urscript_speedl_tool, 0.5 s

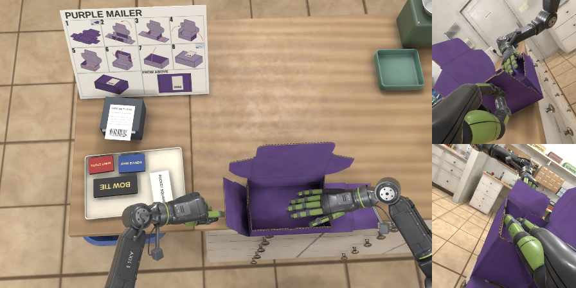R 304 1380 311, -38 91 -17, -93 -38 1, 29, tips 56 104 74, 27 144 97, 4 154 102, -17 142 101, -40 121 87. L -19 1315 300, 41 91 11, -88 43 -23, 0, tips 33 -78 95, 28 -110 121, 5 -40 64, -10 -37 59, -22 -38 55. Base. Camera 2286, 0 93 37, 100 0 0

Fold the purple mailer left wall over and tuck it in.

speedl(in_tool([-0.001, -0.001, 0.000, 0.00, 0.00, 0.00]), a=5) # right
rq_move(177) # right
set_thumb([0.000, 0.000, 0.000]) # right
set_index([0.000, 0.000, 0.000]) # right
set_middle([0.000, 0.000, 0.000]) # right
set_ring([0.000, 0.000, 0.000]) # right
set_little([0.000, 0.003, -0.002]) # right
speedl(in_tool([-0.022, -0.090, 0.000, -0.30, 0.13, 0.36]), a=5) # left
rq_move(255) # left
set_thumb([0.000, 0.000, 0.000]) # left
set_index([0.000, 0.002, -0.001]) # left
set_middle([0.000, 0.000, 0.000]) # left
set_ring([0.000, 0.000, 0.000]) # left
set_little([0.000, 0.000, 0.000]) # left
set_base([0.000, 0.000, 0.000])
